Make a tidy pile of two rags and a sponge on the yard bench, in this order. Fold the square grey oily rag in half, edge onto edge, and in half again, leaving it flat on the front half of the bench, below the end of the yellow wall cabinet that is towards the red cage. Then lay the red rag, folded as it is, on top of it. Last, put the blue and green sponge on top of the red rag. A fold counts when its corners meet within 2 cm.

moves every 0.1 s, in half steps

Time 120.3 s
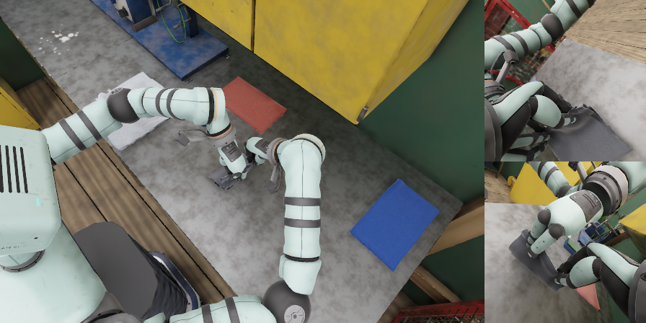C561 R507667343488598513433483572000t513530605i518541605m503542606e518655257 L494667332494600505432493573000t512471605i518460605m505458606e422650376

R535540459 L535540459
R535540459 L534538458501500498500
R534538458 L533538459503500499500
R529532464 L529534464
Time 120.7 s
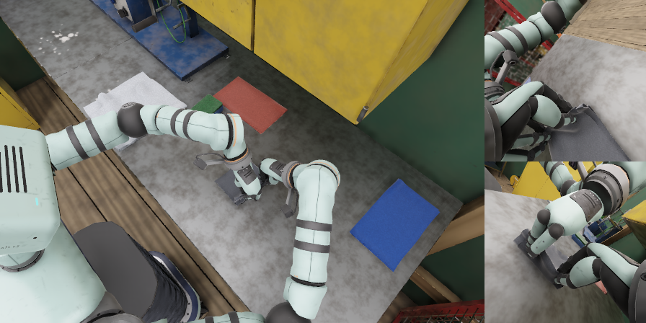C561 R515677334488598513433483572000t513530605i518541605m503542606e519660247 L503677323494600506432491573000t512471605i518460605m505458606e428654367

R524524472 L524524472
R510512485 L510512485
R501502496
hold
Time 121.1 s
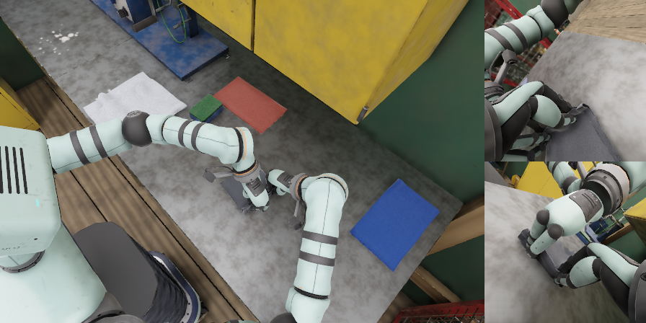C561 R519680330488599512433483572000t513530605i518541605m503542606e519662244 L506680319494600506432491573000t512471605i518460605m505458606e431656363

hold
hold
R498498499t505536481i497478488m502489493 L499498497t505466482i497521488m499511493
R501498496t503522490i499491495m501498497 L502498497t503479491i498509495m499501497
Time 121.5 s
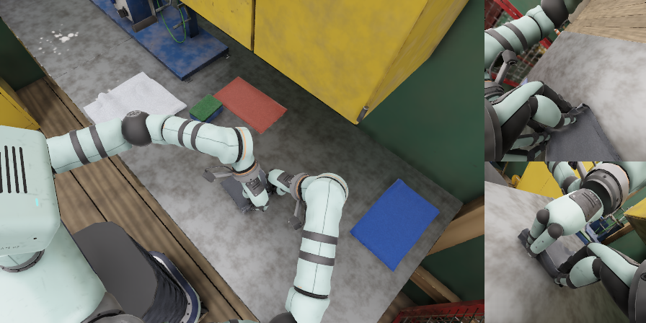C561 R519681330488599512433483572000t513530605i518541605m502542606e519662244 L506681319494600506432492573000t512471605i518459605m505458606e431656362

R503498492498500499500t501499498i500510500m500513500 L503498495t501500498i500487501m499486500
R504496491495500497500t500486499i500521500m501520500 L504498491498500499500t501513499i501479500m498479500
R509496487491500492500t500482500i499522500m501519500 L509496487496500495500t501518500i503478500m499480500
R511498483487500487500 L512496482493500493500t500515501m499489500
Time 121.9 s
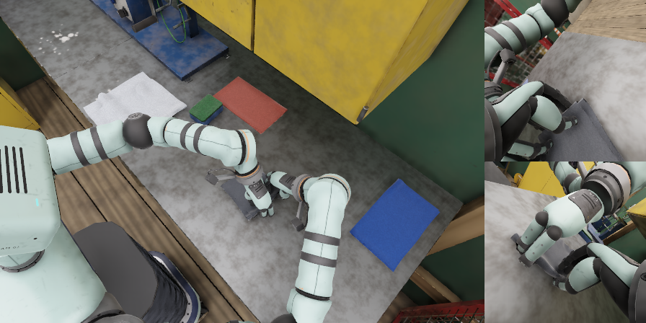C561 R521681328491599509432488572025t513521604i518558606m503559605e519661244 L509681317496600505432493573026t513479604i518442605m503440605e432656360

R511500483486502485500t500493500i500506500m501504500 L512500482493500493500t500506501i500494500m500496500
R510502485487500487500t500498500 L510502485493500493500i500499500
R507504490493500493500i500499500 L504506491
R501504496 L501506496i500501500
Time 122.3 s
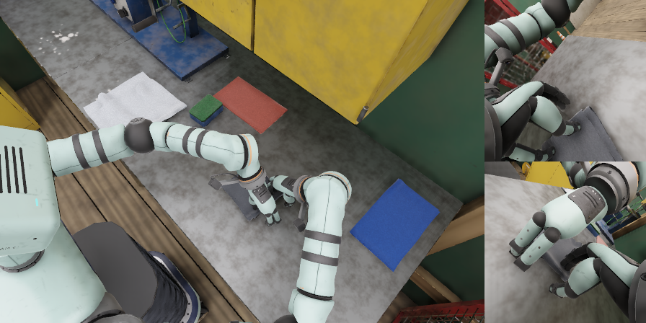C561 R524682325500600500432500573037t513514604i518564606m504564605e520658243 L511682313500600500432500573037t513485605i518436605m503436605e433658358

R498494499 L498496499
R497480501 L496480499
R492456504500502500500 L492456504500498500500
R487438508498506499500 L485442514500492500500
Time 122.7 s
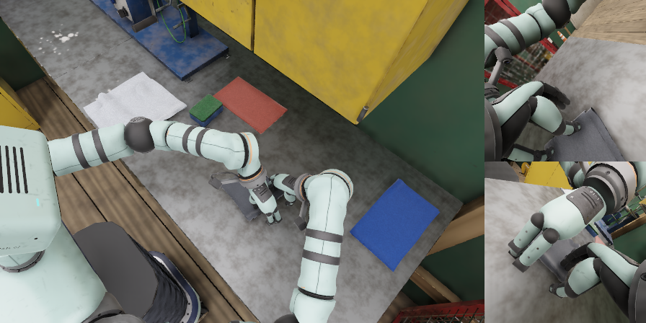C561 R524678325500600500433500574037t513514604i518564606m504564605e520655244 L511678313500600500432500573036t513485605i518436605m503436605e433656359

R479446517498514499500 L464448543500480500500
R473460525500518500500 L439460575500466500500
R476474525502518501500 L427470593500460500500e434506590
R480482523502516501500 L424476598500456500500
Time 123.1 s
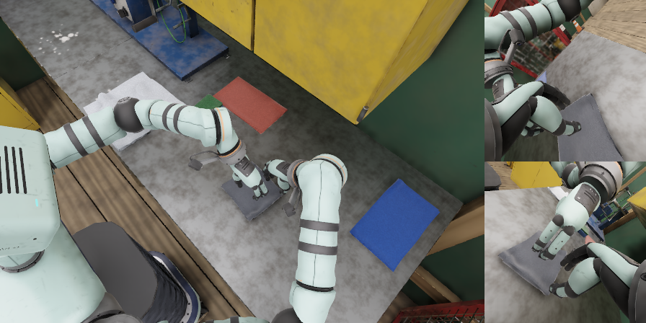C561 R520669329500600500442500581037t513514604i518564606m504564605e520650246 L500669328501600500417500556036t513485605i518436605m503436605e423653374

R477484530501524498500 L430480603499454502500
R474482542501532498500 L440484609499452502500
R478486553500538500500 L453490616499450502500
R486492560500542500500 L467498620500450500500
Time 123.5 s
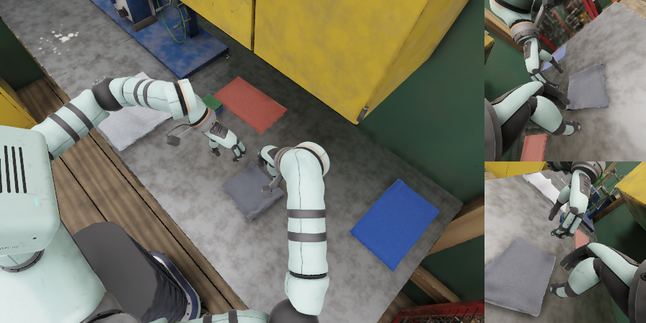C561 R515666339500600500462500593037t513514604i518564606m504564605e520648250 L488666351500600500402501522036t513485605i518436605m503436605e405651390

R493500570501548498500 L482502619502452501500
R497504575501550498500 L493504609502454501500
R500506578503552499500 L497506604500456500500e476506510
R500508578503554499500 L496508601500458500500
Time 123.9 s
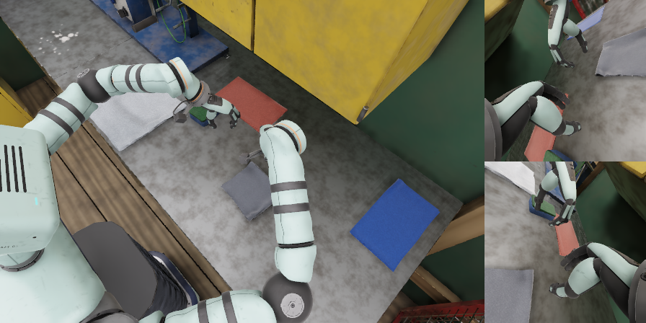C561 R515667355500600500499500600037t513514604i518564606m504564605e517645262 L485668377500600499401500486036t513485605i518436605m503436605e396650395

R499508577501554498500 L496506601503458499500
R499508577501554498500 L496506601503458499500
R500508578501554498500 L496506601501458498500
R500508578501554498500 L499506598500458500500
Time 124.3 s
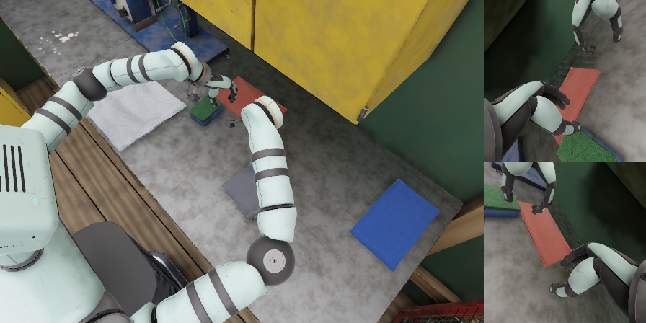C561 R515670373499600499539501592037t513514604i518564606m504564605e510641279 L485670400501600500410500456036t513485605i518436605m503436605e393649396

R501506573501552498500 L498506593502460501500
R501506563501546498500 L498504581503464499500
R499504548501534498500 L499502562503472499500
R499500530501524498500 L501502542503482499500
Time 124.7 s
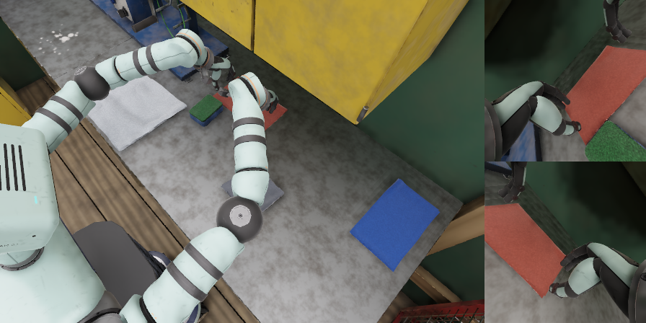C561 R515671388499600500568501574037t513514604i518564606m504564605e495638296 L484671419500600500426500433036t513485605i518436605m503436605e396648395

R499500512501514498500 L502498518503492499500
hold
R499498494501500498500
L499498494
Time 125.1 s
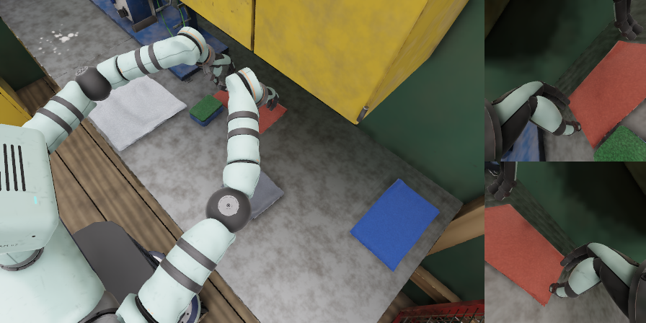C561 R515672390500600500572500569037t513514604i518564606m504564605e491638299 L485672422500600501428500431036t513485605i518436605m503436605e396648394

L498498496
hold
hold
L501496496
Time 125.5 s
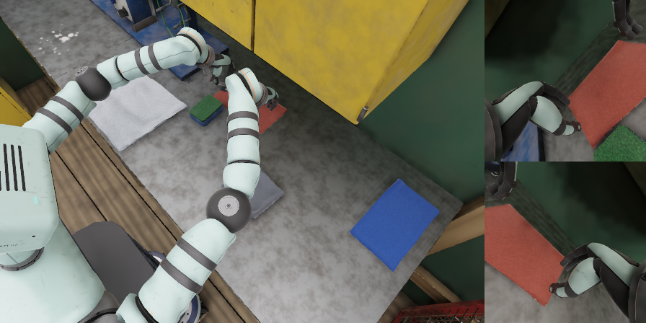C561 R515672390500600500572500569037t513514604i518564606m504564605e491638299 L485672421500600501428501431036t513485605i518436605m503436605e396648395

R501496491 L502494494
hold
L501496496
hold
hold
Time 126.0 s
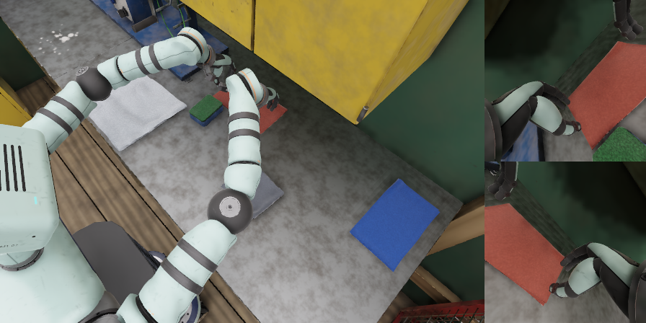C561 R516672390500600500572500569037t513514604i518564606m504564605e492638299 L485672421500600501428501431036t513485605i518436605m503436605e397648394

R499514494500498500500 L497512493500496500500
R500530493500496500500 L495530489498494499500
R501540491500494500500 L495540489500494500500
R500542493 L497542491500496500500
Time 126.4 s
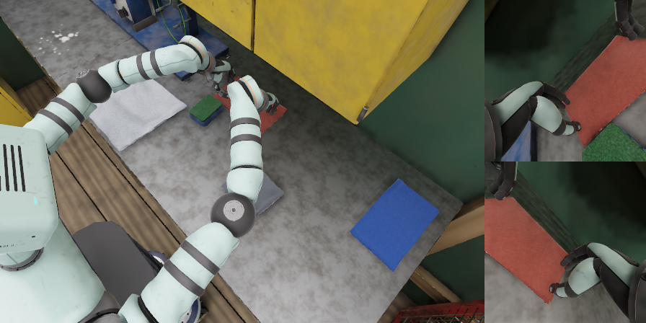C561 R516678389500600500570500571037t513514604i518564606m504564605e494642297 L485678420500600500430500428036t513485605i518436605m503436605e396651395

R499536494500498500500 L497536493
R498526496 L498526496
R498510496 L498512496
Rt500501500
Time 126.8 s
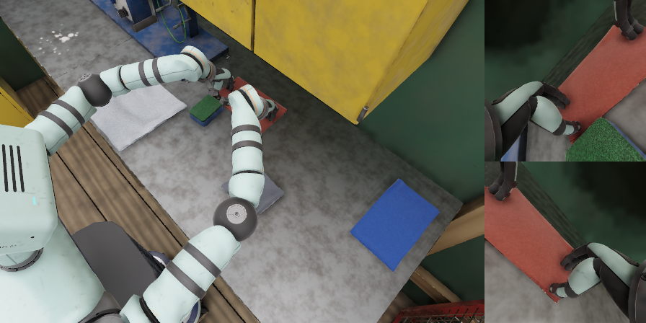C561 R516683389500600500569500572036t513515604i518564605m504563605e495645297 L484684419501600500431501428035t513484605i518436605m503436605e395654395

R499506497 Lt500501500
hold
Rt500502500i500497500m500497500 Lt500498500i500503500m500503500
Rt500504500i500494500m500495500 L501504498t500495500i500505500m500505500
Li500505500
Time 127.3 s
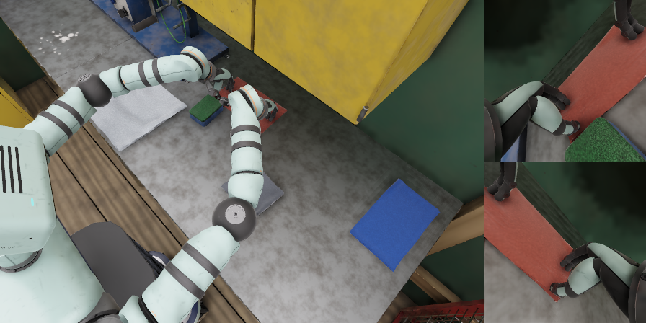C561 R516683389500600500569500572033t512516604i518562606m504562605e494645297 L484684419500600500431500428032t512483605i518439605m503438605e395654395

Rt500504500i500494500m500495500 Li500505500m500505500
Rt500504500i500494500m500495500 Lt501495500i500505500m500505500
Rt500504500i500494500 Lt501495500i500505500m500505500
Rt500505500i500494500m500496500 Lt501494500i500506500m500505500
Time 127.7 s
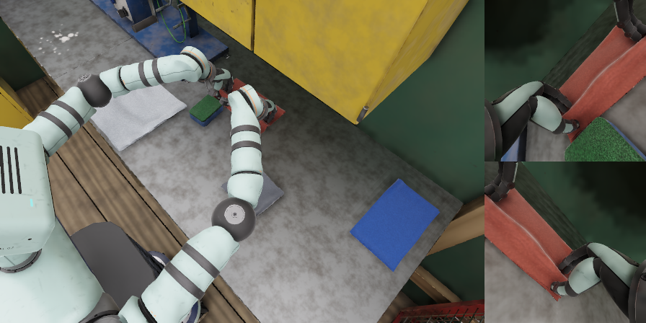C561 R516683389500600500569500572025t512518604i518555606m504556605e494645297 L484684419500600500431500428024t512481605i518444605m503444605e395654395

Ri500493499m500496500 Lt501494500i500506500m500505500
Rt501505500i500493499m500496500 Lt500494500i500506500m500505500
Rt501506500i500494500m500496501 Lt500493500i500506500m500505500
Ri500495500m500496500 Lt500493499i500506499m500505500
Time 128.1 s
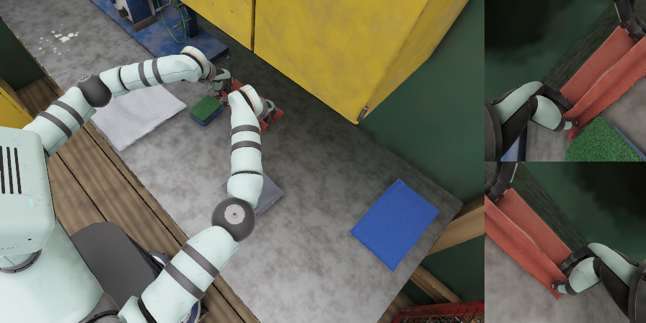C561 R516683389500600500569500572016t512520605i518548605m504551605e494645297 L484684419500600500431500428013t512477605i518451606m503450605e395654395

Rt500507500i500495500m500495500 Lt501492499i500507500m500505500
Rt500507500i500494500m500495500 Lt501492499i500506500m500505500
Rt500502499i500495499m500495500 Li500506499m500505500
Ri500494499m500495500 Lt500494500i500506498m500505500
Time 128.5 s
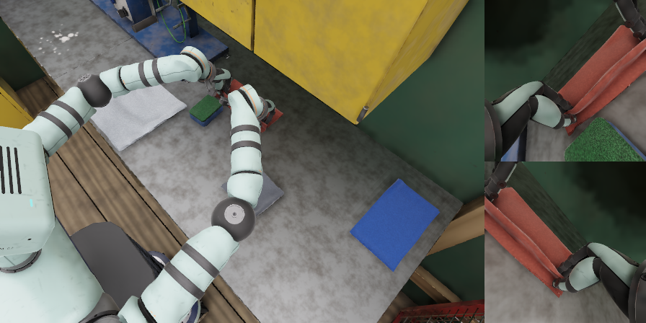C561 R516683389500600500569500572008t512524605i518543606m504545605e494645297 L484684419500600500431500428002t513471605i518457606m503455605e395654395

R504506498m500495500 Lt500499500m500505500
Rm500495500 Lm500506500
Ri500499500m500497500 Lt502484494i498508496m500505497
Rt501515497i499494498m500498498 Lt503471488i497516492m501508495
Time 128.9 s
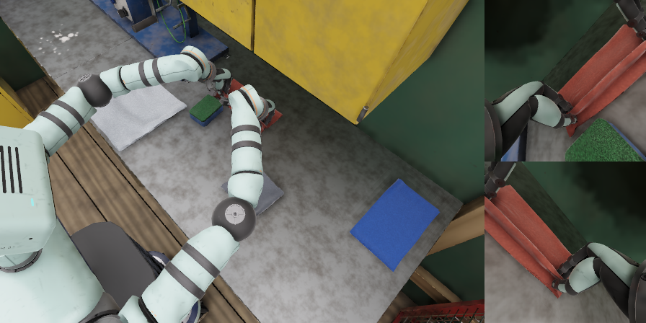C561 R516683389500600500569500572005t513522604i518539605m504540605e494645297 L484683419501600500431500428000t512472605i518460605m503460606e395654395

R499506497t503527491i498486493m500494496 L498504499t505462480i496521487m501510492
Rt504536484i497480489m501490494 Lm501510494
Lt505465481i496523487
Ri497480488
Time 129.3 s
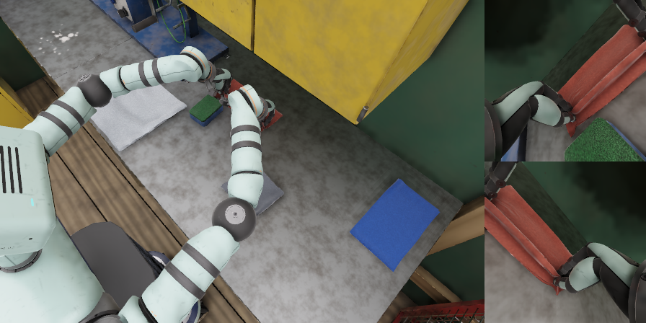C561 R516683389500600500569500572000t513527604i517538604m503538604e494645297 L484684419501600500431500428000t512469605i518459605m503461604e395654395

Rt504533484i497480488m502491495
Ri497479487 Lt505465481
R501502496t504534484m502490495 L498500499
R497488493 L495486497
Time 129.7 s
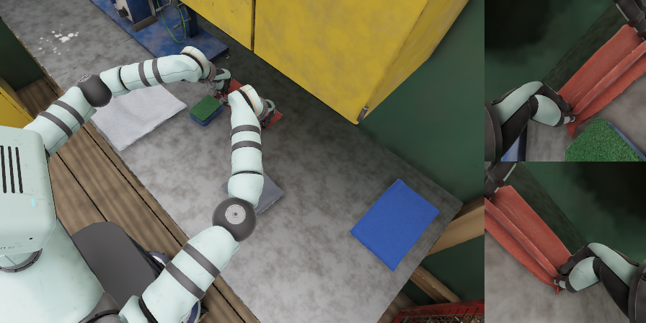C561 R516683389500600500569500572000t514527604i518539604m503537604e495645297 L484683419501600500431500428000t512469605i518460605m503461604e395654395

R492472490 L491470492
R488460489t503534483 L489460488
R487458487 L489460488
R491474489 L492474490
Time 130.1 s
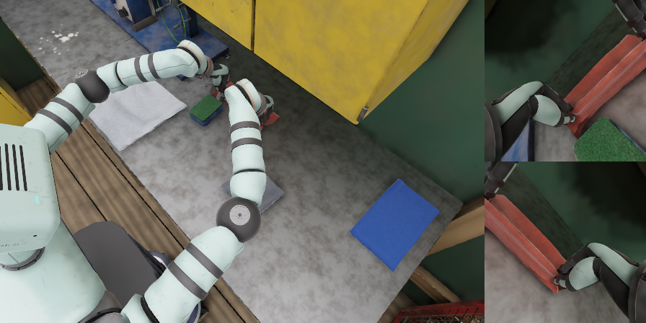C561 R514677387500600500569500572000t514528604i518540605m503537605e496642295 L483677418501600500431501428000t512469605i518460605m503461604e393651396

hold
Lt505465481
hold
hold
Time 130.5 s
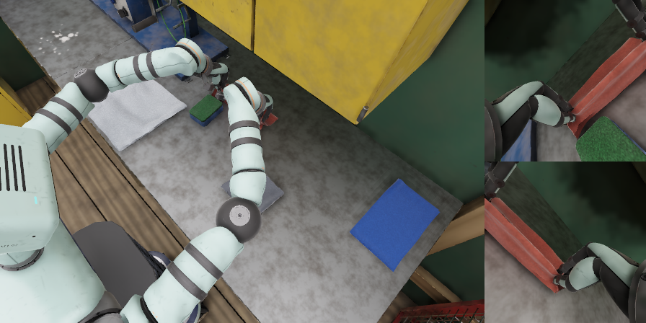C561 R514676387500600500569500572000t514528604i518540605m503537605e496641295 L483676417500600500431500428000t512469605i518460605m503461604e393651396

hold
R498474489 L497472491
R496448481 L497448483
R496426471 L495426472
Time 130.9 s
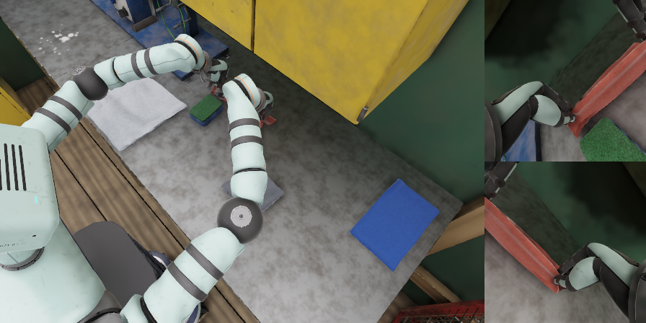C561 R513671386500600500569500572000t514528604i518540605m503537605e497639294 L482671416501600500431500428000t512469605i518460605m503461604e394648396

R495416461 L495412461
R501420438500502500500 L503418439
R506436412 L510436415500504500500
R514460391499504502500e556478415 L519460397500506500500
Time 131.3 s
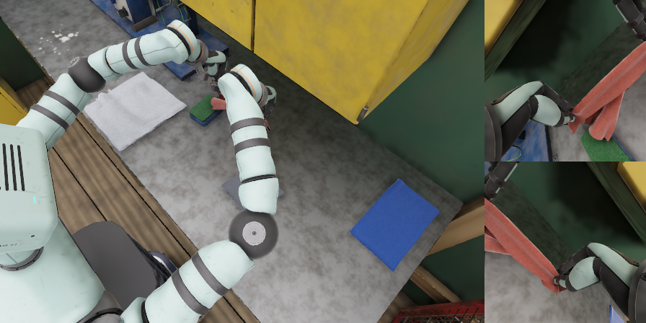C561 R513654373501600500570499571000t514528604i518540605m503537605e505631284 L483654403501600500430501429000t512469605i518460605m503461604e397638394

R522484379499506502500 L526484387499506502500
R533498377499506502500 L534498385
R542506381498504503500 L545504388499504502500
R554516389495502504500 L558514394498504503500
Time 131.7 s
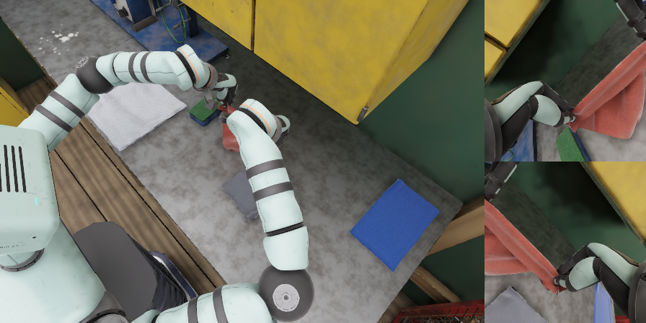C561 R520653347500600501573499569000t514528604i518540605m503537605e516630259 L491653378500600500428500431000t512469605i518460605m503461604e408634387

R561524399495502504500 L562524402495502504500
R547538413497502505500 L546536415
R522548428 L522546428
R494550448497500501500 L493550449
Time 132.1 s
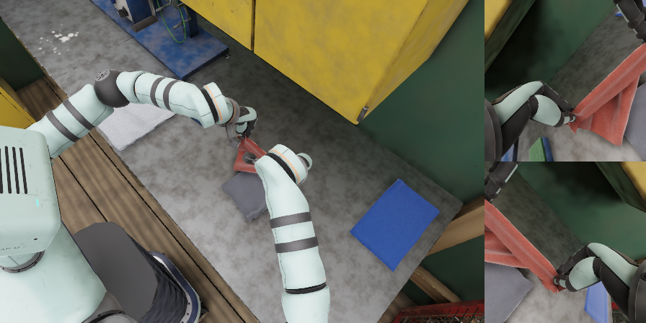C561 R531662327498600499573502568000t514528604i518540605m503537605e519634239 L502661359498600498427497432000t512469605i518460605m503461604e420635377

R473548465 L471550464
R464544471499500497500 L463544470501500498500
R462538467503500495500 L461540469503500495500
R461532464507500493500 L460532466507500493500
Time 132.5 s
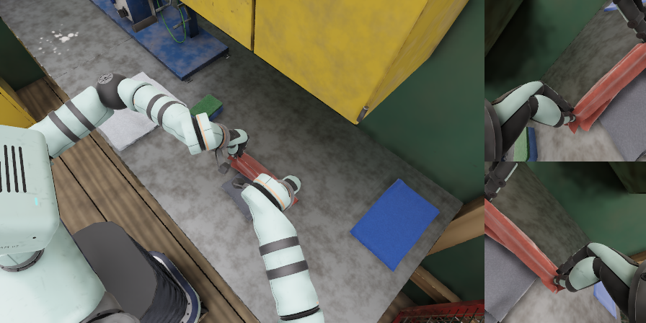C561 R524672319500600500573500568000t514528604i518540605m503537605e519637229 L495672351500600500427500432000t512469605i518460605m503461604e418639379

R463528465508500491500 L460528466510500490500
R471528475512500486500 L471528475513500485500e496522507
R482530488517500482500 L485530487516500484500e501530503
R489528498517500482500 L492530494516500484500
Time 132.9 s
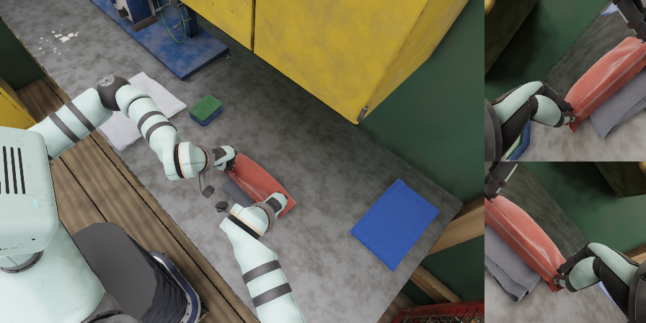C561 R519679314511599510572485567000t514528604i518540605m503537605e518640222 L490679346511599510428515432000t512469605i518460605m503461604e417643381

R494522501515500486500 L497522498515500486500
R497512501 L498510499
R498502499502500497500 L497502501502500497500
L497498501
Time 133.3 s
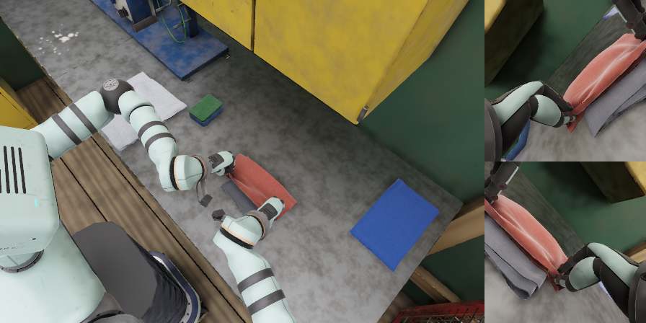C561 R519683314518597517571476566000t514529604i518540605m503537605e518643220 L490683346518597517429524434000t512469605i518460605m503461604e417645381

Rm502490493
hold
hold
Rm502490494 L496498502
L497498505
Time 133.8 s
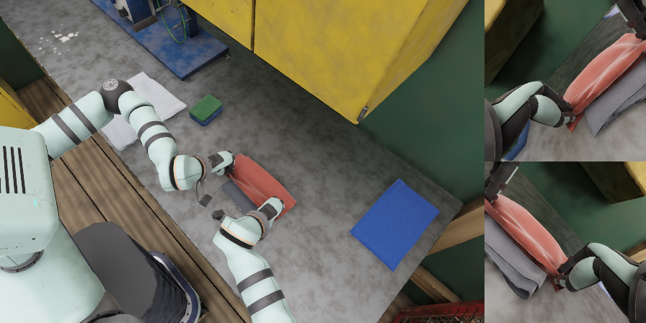C561 R519683314518597517571475566000t514529604i518540605m503537605e518643220 L490683346518597517429524434000t512469605i518460605m503461604e417645381

hold
L497498501
hold
hold
R497496501
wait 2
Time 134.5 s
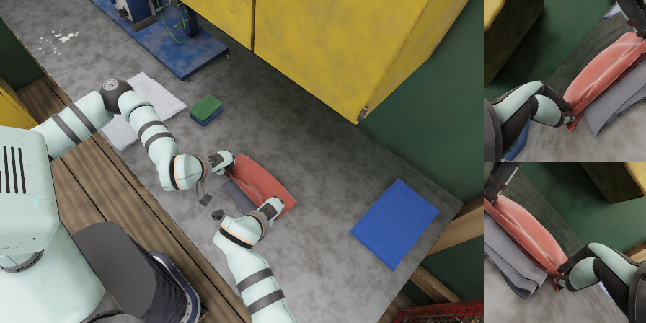C561 R519683314518597517571476566000t514529604i518540605m503537605e518643220 L490683346518597517429524434000t512469605i518460605m503461604e417645381

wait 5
Rt503532484i496478487m502491494 Lt505466482i496521488m501509495
R497500501t501518493i499493496m500504499 Lt503481492i498507496m500496499
Rt499491501i500519503m499527503 Lt501510500i500481502m500475502
R500500500t499474500i501534501m499536502 Lt501529500i501465501m500466501
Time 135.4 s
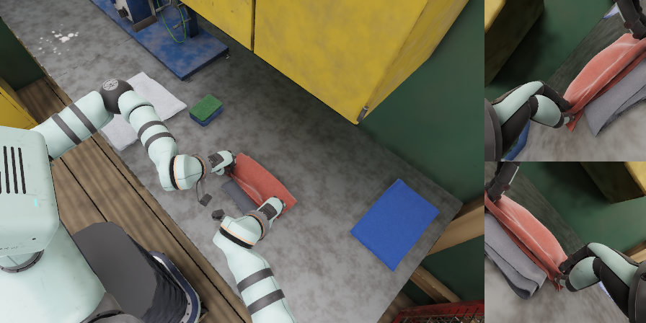C561 R519683314518597517571476566008t514529604i518548606m502551607e518643220 L490683346518597517429524434007t512470604i517452606m503448606e417645381

Rt499468500i500532500m501534500 Lt502535500i500465500m500471501
Rt499466499i499523498 Li500477498m500481499
Rt499470497i499510498 Lt500522498i499491498
Rt500473496 Lt500518497
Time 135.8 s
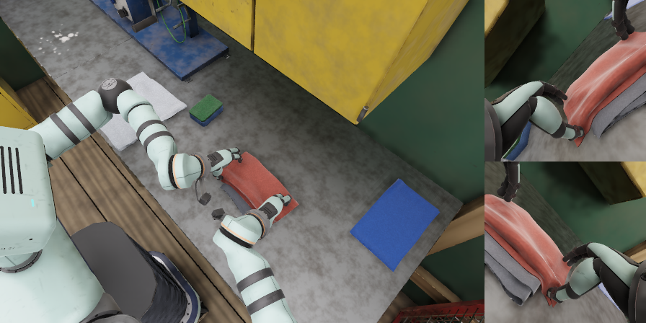C561 R519681315518597517571476566060t513505604i518577605m503578606e518643220 L489682346518597516429524434059t513495605i518422605m503423605e417645381

Rt500477495 Lt500516497
Rt500480496 Lt500515498
Rt500485496 Lt500512498
R497512498t501489497 L498508499i500501500
